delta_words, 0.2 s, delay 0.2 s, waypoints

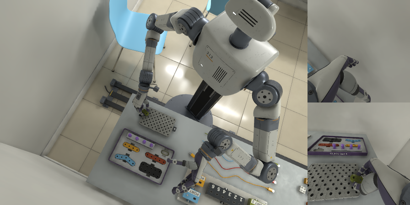R 36 1285 432, 35 87 -36, -72 1 -69, 11, tips 15 28 124, 15 65 126, 6 43 74, -10 40 66, -21 39 60. L 131 871 43, -97 19 -13, -19 -35 92, 96, tips 15 12 123, 21 -106 124, 4 -106 125, -13 -107 122, -28 -104 102. Base. Camera 1312, 6 93 36, 100 -7 0

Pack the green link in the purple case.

R right 0 tipaway 0 close 11t501506499i501493498m500500497r500500497l501500497 L right 0 B500500500
